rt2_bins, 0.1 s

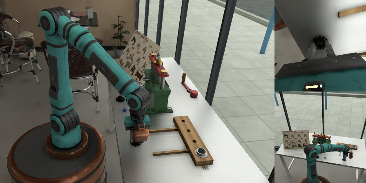R 433 -352 25, 0 0 -100, 100 2 0, 31. Base. Camera 255 -1240 810, 16 85 -50, 99 -16 5

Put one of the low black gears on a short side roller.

0 128 128 128 128 128 128 217 128 128 128
